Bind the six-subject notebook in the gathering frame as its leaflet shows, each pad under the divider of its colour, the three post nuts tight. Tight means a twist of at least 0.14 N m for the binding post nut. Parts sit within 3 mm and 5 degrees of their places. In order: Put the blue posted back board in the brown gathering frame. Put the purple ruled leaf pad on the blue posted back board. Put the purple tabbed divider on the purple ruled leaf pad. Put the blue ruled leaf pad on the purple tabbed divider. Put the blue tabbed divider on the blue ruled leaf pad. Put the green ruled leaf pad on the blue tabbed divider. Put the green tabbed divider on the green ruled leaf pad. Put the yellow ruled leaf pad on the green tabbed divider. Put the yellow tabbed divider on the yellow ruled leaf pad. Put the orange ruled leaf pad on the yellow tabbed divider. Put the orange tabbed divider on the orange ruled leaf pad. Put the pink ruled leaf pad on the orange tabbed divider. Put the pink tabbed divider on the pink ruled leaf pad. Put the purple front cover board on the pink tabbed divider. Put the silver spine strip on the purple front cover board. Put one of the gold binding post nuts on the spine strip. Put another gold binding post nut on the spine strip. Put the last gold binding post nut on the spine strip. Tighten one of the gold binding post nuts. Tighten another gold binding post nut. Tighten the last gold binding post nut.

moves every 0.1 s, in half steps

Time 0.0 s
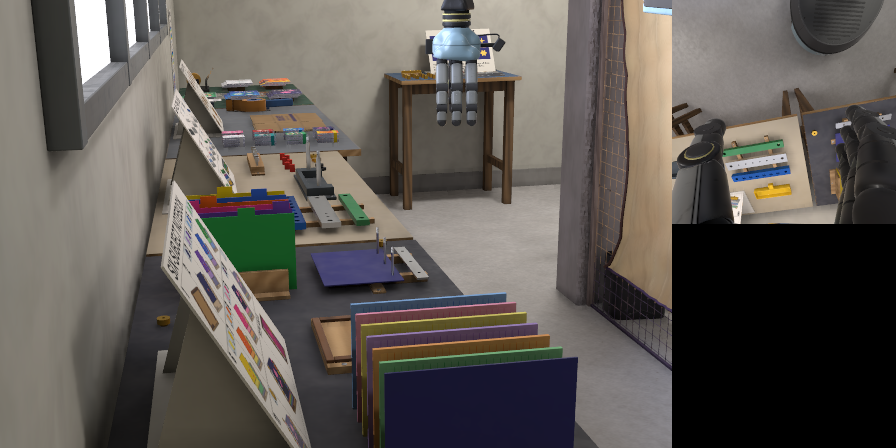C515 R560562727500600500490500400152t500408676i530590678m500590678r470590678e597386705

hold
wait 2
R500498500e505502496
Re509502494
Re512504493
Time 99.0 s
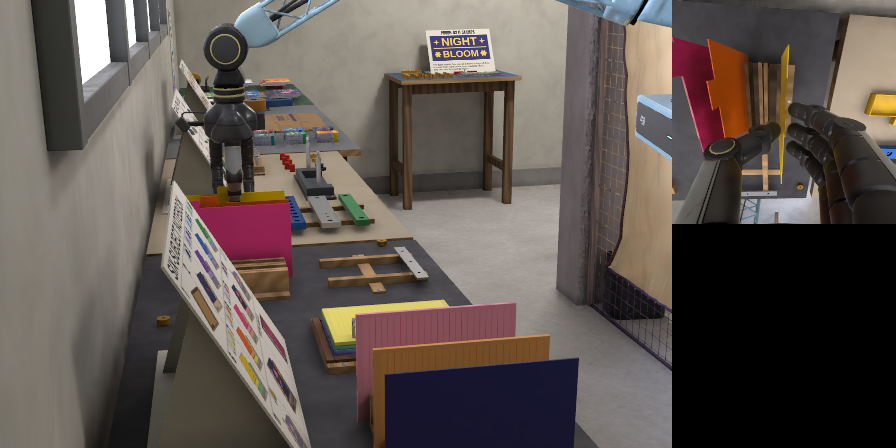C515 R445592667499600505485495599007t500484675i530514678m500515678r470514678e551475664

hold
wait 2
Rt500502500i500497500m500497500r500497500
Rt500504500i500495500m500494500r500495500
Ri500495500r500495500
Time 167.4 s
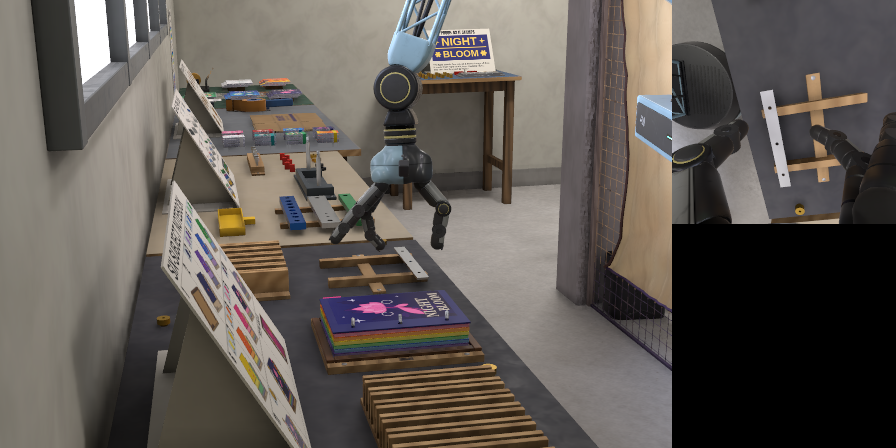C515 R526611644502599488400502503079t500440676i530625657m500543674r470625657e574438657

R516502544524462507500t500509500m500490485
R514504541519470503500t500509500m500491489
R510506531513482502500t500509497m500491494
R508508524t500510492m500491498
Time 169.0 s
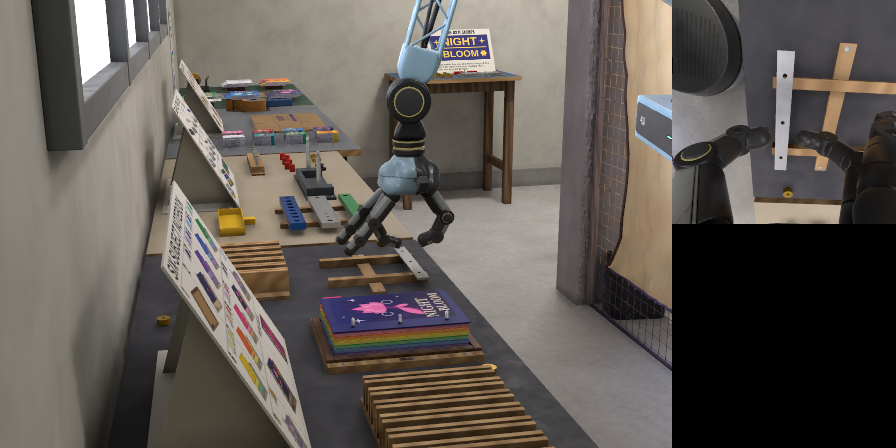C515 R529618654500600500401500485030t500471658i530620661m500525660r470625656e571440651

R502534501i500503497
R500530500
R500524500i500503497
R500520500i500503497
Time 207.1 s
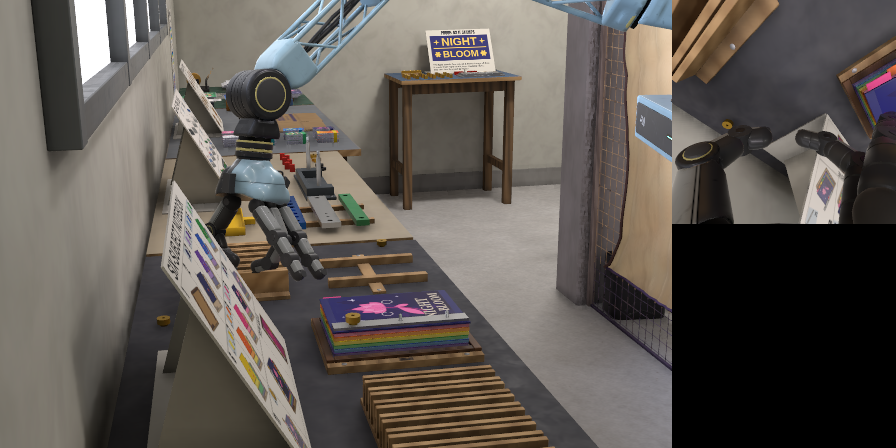C515 R455606588489597480587499450027t500474658i530622659m500524660r470625657e548477653

R393530541493476507500
R394532528497490505500
R404532510
R414532495
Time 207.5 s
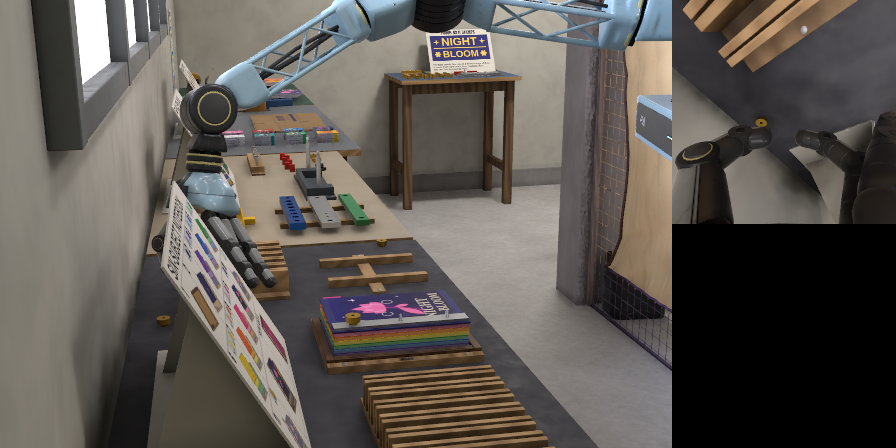C515 R435612593490597477590499457027t500474658i530622659m500524660r470625657e541500653

R429534483
R439536476
R457534474
R474532478
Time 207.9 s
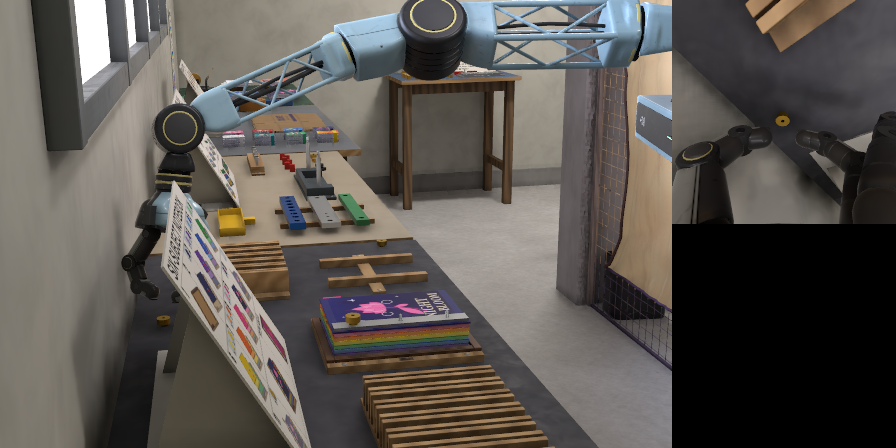C515 R424619590490597476590499457027t500474658i530622659m500524660r470625657e538519639

R490520486
R497510493
hold
hold
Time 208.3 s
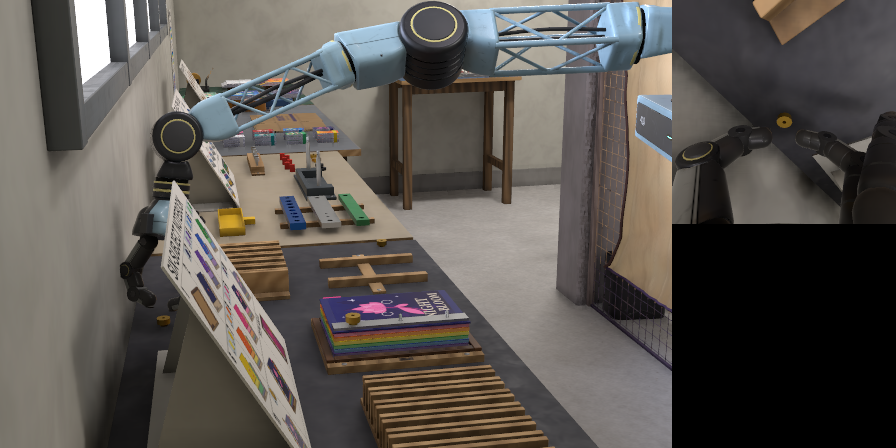C515 R423621589489597477590500456027t500474658i530622659m500524660r470625657e538523635

hold
R500508500507500497500
R503516499512500493500
R503524495512500493500
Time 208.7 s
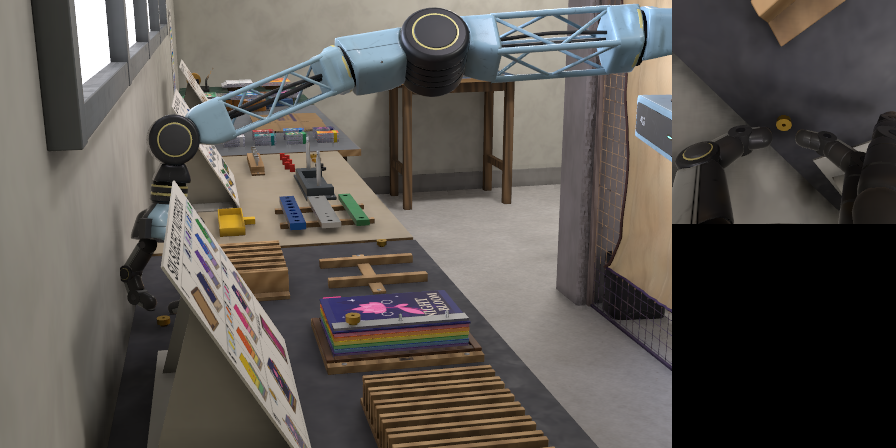C515 R423623588491598482590500456027t500474658i530622659m500524660r470625657e538526631

R501524498
R501522503
R502520501
R501518498
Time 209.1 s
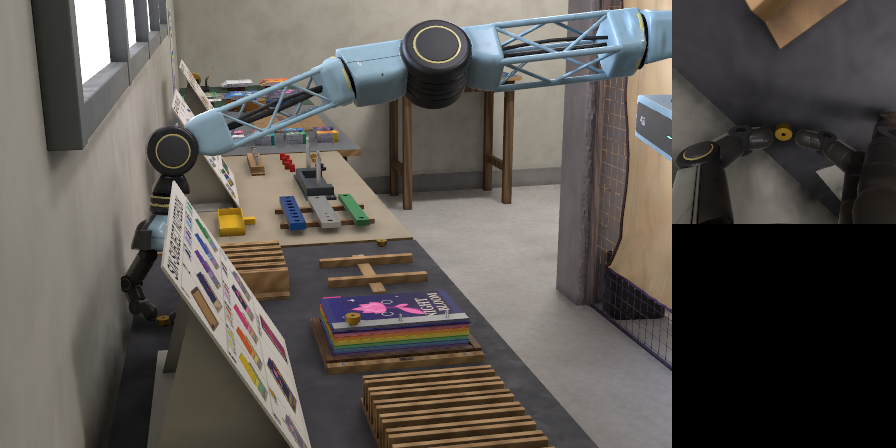C515 R423628589491598483590501456027t500474658i530622659m500524660r470625657e538530627

R501512498
R501506498i500502498
R500508500i500502498
Rt500499500i500503497
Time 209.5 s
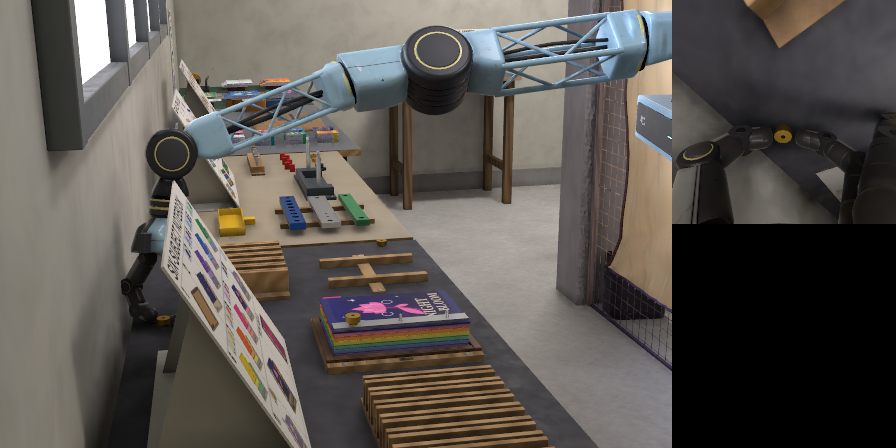C515 R423628588492598483590500456027t500474658i530623659m500524660r470625657e538533626

hold
hold
R502502501t500503500i500502498m500496500
R502498504t500505500m500495500
R502498504i500501499m500495500
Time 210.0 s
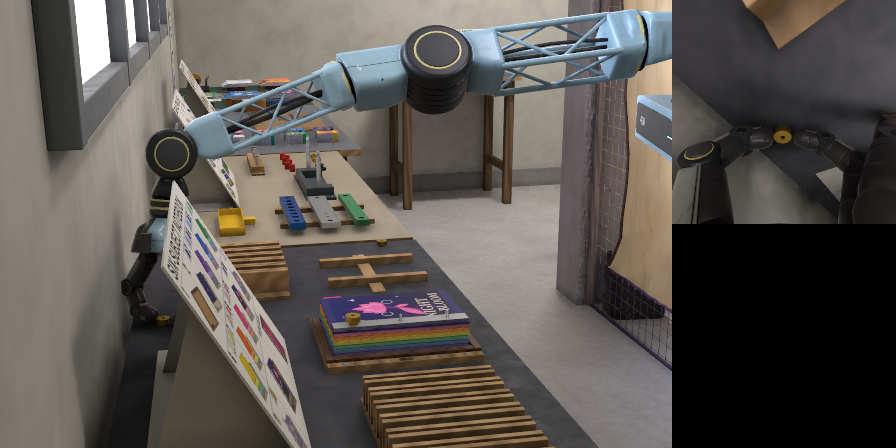C515 R423628588492598483590500456024t500475658i530623658m500522660r470625657e538532626

Rt500504500m500495500
Rt500503500m500495500
Rt500499499m500498498r500499501
Rt500501498i500499501m500495497r500496503
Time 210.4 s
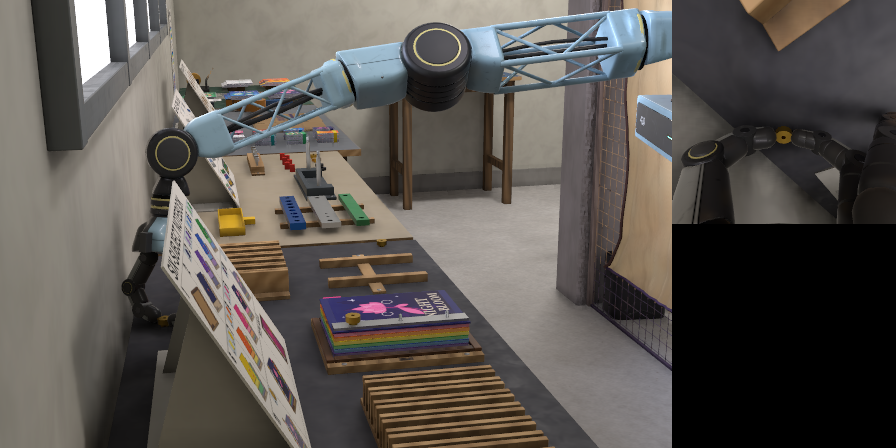C515 R424628589492598483590500456017t500478659i530623659m500519661r470625657e538531627

Rt500503497i500494505m500493495r500493506
R500496500i500491508m500494497r500493506
R500488500t500505498m500493498r500492506
R499470502499500502500i500491507r500492506
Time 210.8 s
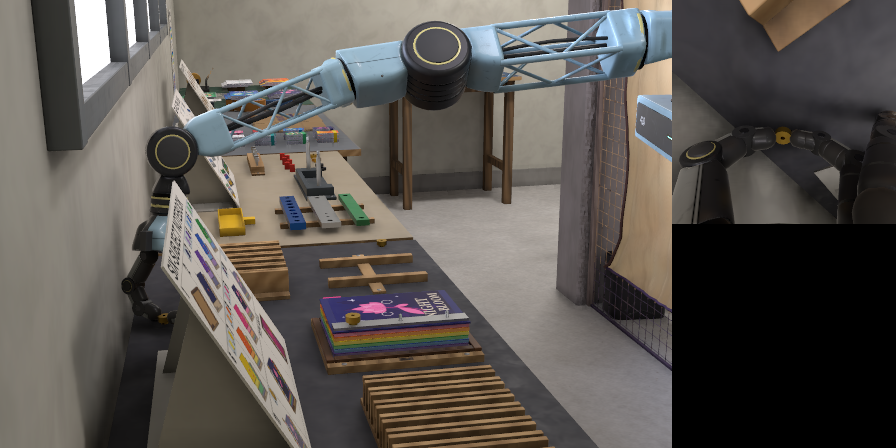C515 R424627589492598483590500456016t500478657i530618663m500517659r470617664e538530627

R503452502i500491506r500492506
R518442510m500493497r500492505
R533442520i500498501r500492505e502404572
R541446525e507408575
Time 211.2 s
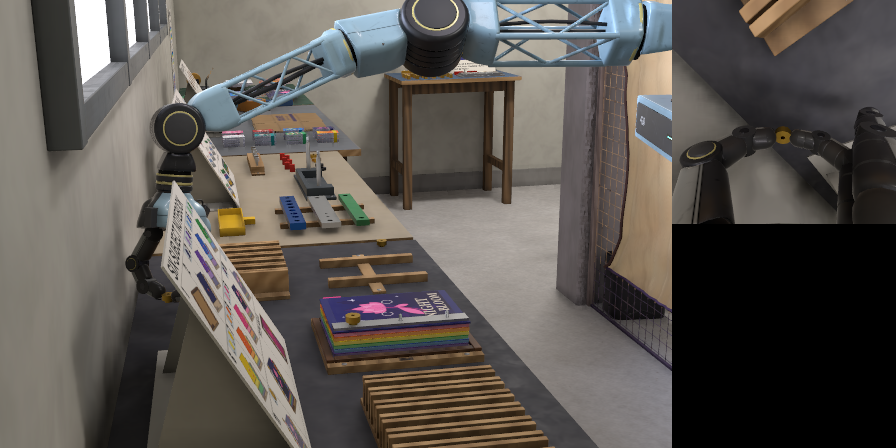C515 R427617591491598483590501456015t500478658i530604673m500517660r470606671e538515637

R550452522498504499500r500494503
R561462517498512499500
R571468517499520497500r500495502
R575470514499524497500r500495502
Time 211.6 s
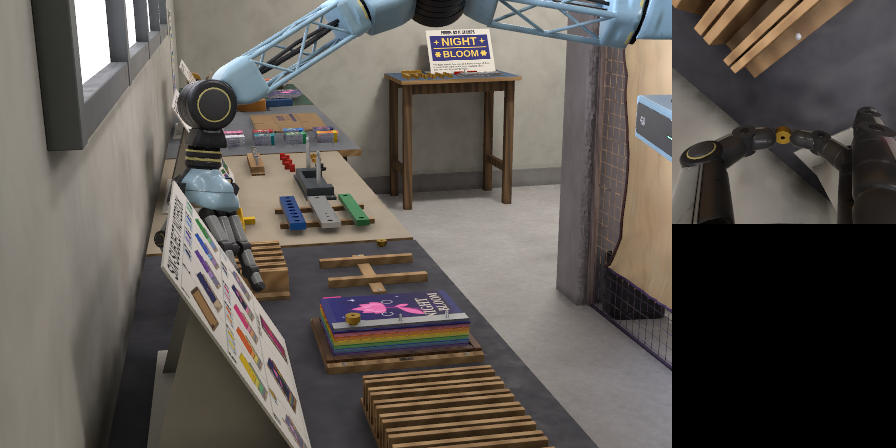C515 R439609595489598484586501449015t500478658i530603674m500517660r470600674e542495650

R586472505499534497500r500495502
R597476496499542497500
R605478487501548498500
R612482474501552498500
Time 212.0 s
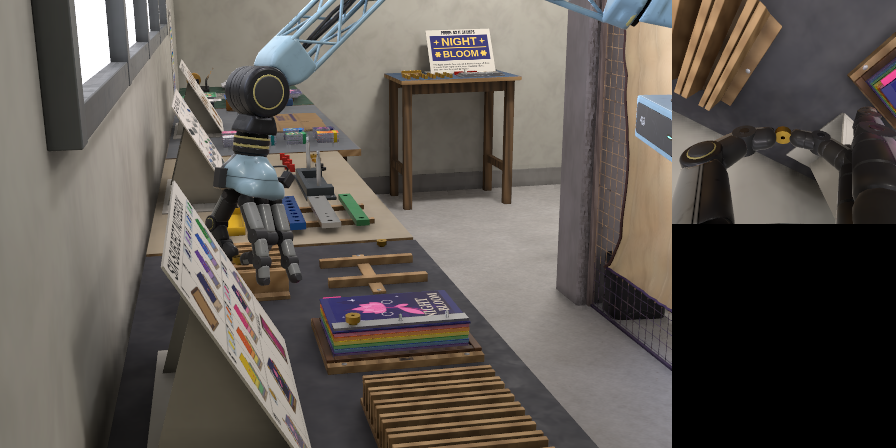C515 R458604595485598487568501427015t500478658i530603674m500517660r470595676e550471651

R616484460499554497500
R618486447499554497500
R612488438501550498500
R605492431501542498500
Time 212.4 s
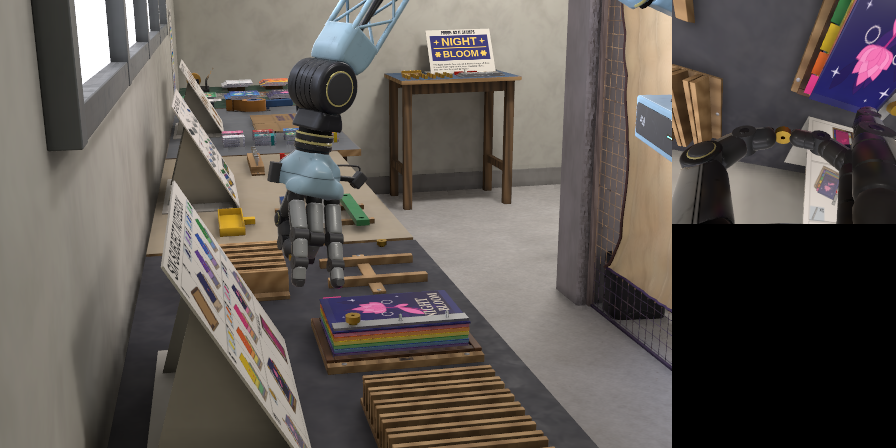C515 R478602587482598492540500408015t500478658i530603674m500517660r470595676e561450634

R597496428501536498500
R594500421501526498500
R591502412501516498500
R584506412
